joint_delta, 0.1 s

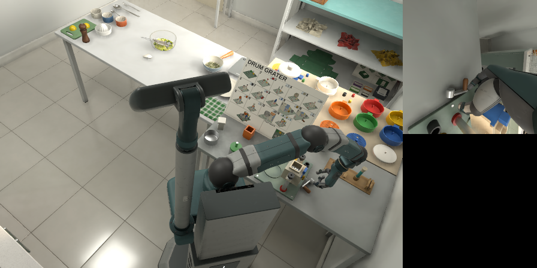R joints 86 64 64 81 109, 123 -529 924, 55 25 -79, -79 47 -40, 24, tips 15 20 124, 15 74 125, 6 44 75. Torso joints 734. Base. Camera -472 267 2150, 60 -19 -78, -21 -98 7

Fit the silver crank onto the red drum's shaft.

R486524460546650499t500500500i500500500m500500500 B500500500
